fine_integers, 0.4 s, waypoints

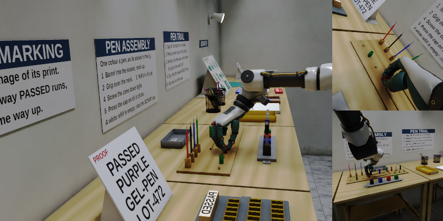R 577 -322 34, 5 3 -100, 84 54 6, 4, tips 15 36 124, 24 55 126, 6 55 125, -10 40 64, -21 39 58. Base. Camera 381 800 394, 33 -92 -20, -94 -33 -5
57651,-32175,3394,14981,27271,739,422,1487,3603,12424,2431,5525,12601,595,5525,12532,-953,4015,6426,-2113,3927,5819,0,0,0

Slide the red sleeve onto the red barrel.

57658,-32128,4520,14848,27392,721,0,1598,4689,12104,2270,4764,12352,599,5014,12242,-949,4009,5996,-2077,3930,5465,18,62,-6
